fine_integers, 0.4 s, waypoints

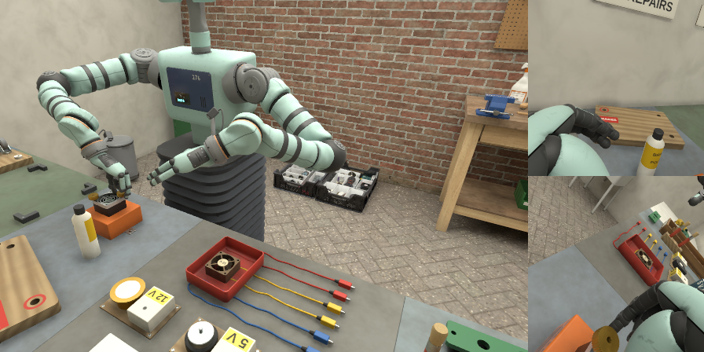R 430 33 99, 1 -2 -100, -3 100 -2, 19, tips 12 17 104, 13 60 105, 6 37 60. L 434 228 219, 1 -82 -58, -100 -1 0, 73, tips 13 4 105, 18 -82 106, 4 -82 105. Base. Camera 889 740 544, -78 -44 -45, -50 86 3
43020,3307,9868,-477,31356,-285,1856,1206,1740,10404,1261,6034,10493,553,3678,6019,43449,22786,21851,16595,-16350,8559,7307,1263,380,10479,1758,-8158,10565,351,-8216,10491,0,0,0

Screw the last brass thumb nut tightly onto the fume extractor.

43014,3411,9898,-14141,28072,-7,1506,1309,2135,10404,1263,5643,10494,551,3678,6079,43479,22829,21824,16612,-16380,8549,7303,1268,379,10481,1762,-8232,10522,355,-8199,10491,36,15,0
